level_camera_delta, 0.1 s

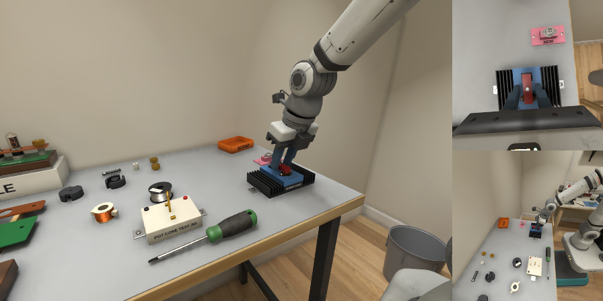R 136 230 512, -15 94 29, 89 0 45, 32. Base. Camera 1107, -1 35 94, 100 3 0

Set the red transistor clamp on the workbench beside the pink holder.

R501501500508499504500
